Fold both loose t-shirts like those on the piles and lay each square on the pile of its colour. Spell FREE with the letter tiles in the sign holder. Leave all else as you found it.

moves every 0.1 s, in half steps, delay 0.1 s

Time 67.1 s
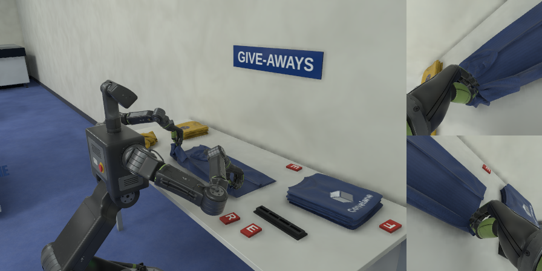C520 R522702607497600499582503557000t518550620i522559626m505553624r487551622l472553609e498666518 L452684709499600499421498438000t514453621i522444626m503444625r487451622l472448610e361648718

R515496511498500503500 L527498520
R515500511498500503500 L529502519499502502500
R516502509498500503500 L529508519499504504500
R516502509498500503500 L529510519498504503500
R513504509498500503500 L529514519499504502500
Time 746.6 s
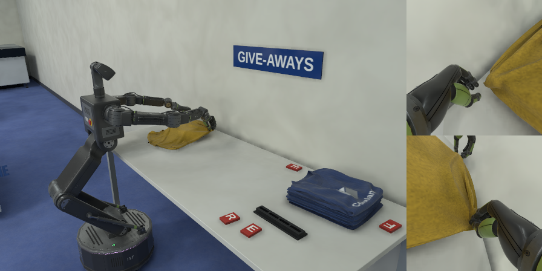C520 R500702816529595515507482598000t514555618i521555625m502556626r488550621l472551610e444650723 L462701892532594510410534472016t515468625i521438626m504438626r487437621l472435609e351651864

L495484511i500498500
L491470518499500502500t500503500i500497500m500497500r500497500l500497500
L491454523499500504500
L490446520498500506500
L491444506497500510500i500499500l500499500e509464494
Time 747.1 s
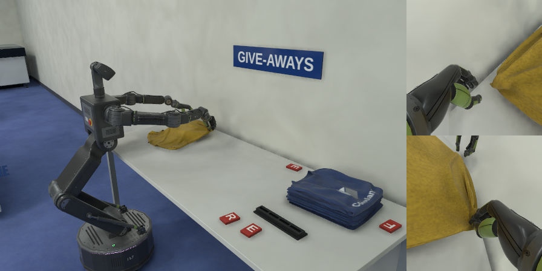C520 R500702816529595515507482598000t514555618i521555625m502556626r488550621l472551610e444650723 L461696896531595510410532471025t515473625i521433626m504433626r487432621l472431609e352649864

L484446491497500515500t500501500m500499500r500499500
L476442475497500515500
L464442468495498516500t500501500i500499500l500499500
L457442461495498516500
L452442454494500515500t501501500m500499500r500499500
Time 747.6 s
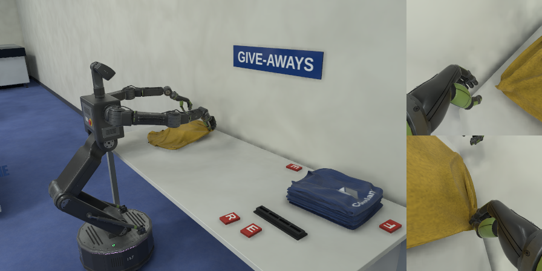C520 R500702816529595515507482598000t514555618i521555625m502556626r488550621l472551610e444650723 L456682893519598506407520470027t514474625i521432626m504432626r487431621l472430609e349638866

L445444450494500515500e464452516
L442444447494498518500t500501500i500499500l500499500
L445450447494498518500
L445454447494500518500t500501500m500499500r500499500
L444458444494500518500
